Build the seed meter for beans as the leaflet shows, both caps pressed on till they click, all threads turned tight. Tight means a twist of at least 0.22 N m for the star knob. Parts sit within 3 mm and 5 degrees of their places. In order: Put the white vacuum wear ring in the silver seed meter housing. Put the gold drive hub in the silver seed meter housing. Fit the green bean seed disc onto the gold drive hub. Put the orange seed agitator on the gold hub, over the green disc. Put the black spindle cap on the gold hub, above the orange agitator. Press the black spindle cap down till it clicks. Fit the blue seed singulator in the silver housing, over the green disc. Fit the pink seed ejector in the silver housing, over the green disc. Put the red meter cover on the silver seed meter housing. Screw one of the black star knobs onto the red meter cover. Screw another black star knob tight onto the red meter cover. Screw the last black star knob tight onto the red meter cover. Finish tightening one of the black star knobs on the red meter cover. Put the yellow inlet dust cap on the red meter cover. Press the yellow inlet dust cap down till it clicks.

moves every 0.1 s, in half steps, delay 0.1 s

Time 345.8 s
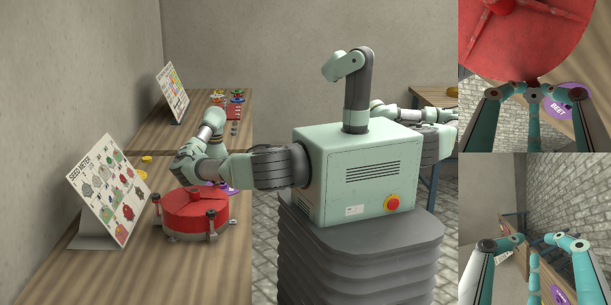C522 R620657677496558582452571448038t500473647i523514646m477513646e690627610 L483687641500600500414500550024t500519645i518489646m483489645e465648576

L502500499500652500500
L502500499500652500500e507502505
L500500497500652500500
L500500497498644501500e505498506
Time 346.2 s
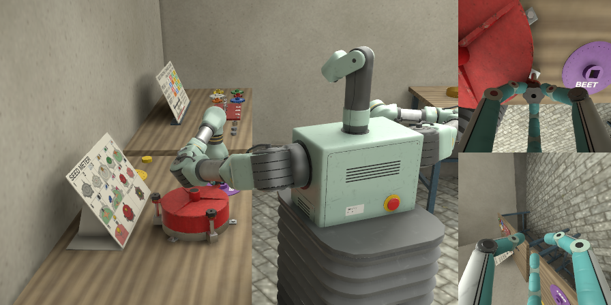C522 R620657677496558582452571448038t500473647i523514646m477513646e690627610 L483687641500600501474499596024t500519645i518489646m483489645e465648575

L500500497498608501500
L500500497498566501500
hold
hold
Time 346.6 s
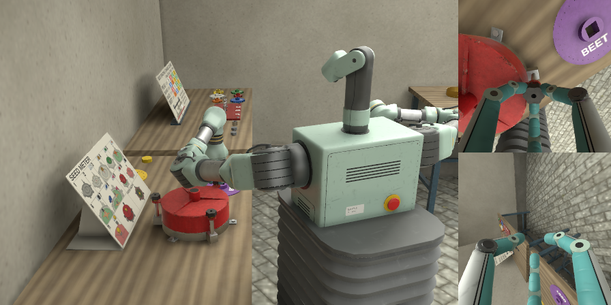C522 R620657677496558582452571448038t500473647i523514646m477513646e690627610 L483687641500600501528499596024t500519645i518489646m483489646e465648576

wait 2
Lt500480490i471517479m528517481
Lt500493497i489506494m511506495
Lt500501500i501500500m499500500
Lt500502500i501499500m499499500
